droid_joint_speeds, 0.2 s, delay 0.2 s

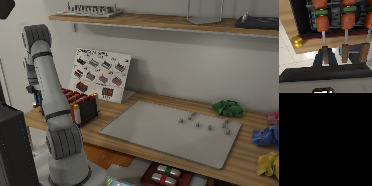R joints -66 29 98 0 53 60, 278 498 968, 0 0 -100, 11 -99 0, 15. Torso joints 480. Base. Camera -457 -775 1638, 71 57 -42, 61 -79 -3

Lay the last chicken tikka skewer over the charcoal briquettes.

[0.00, 0.00, 0.00, 0.00, 0.00, 0.00, 0.73, 0.000, 0.000, 0.000, 0.00]
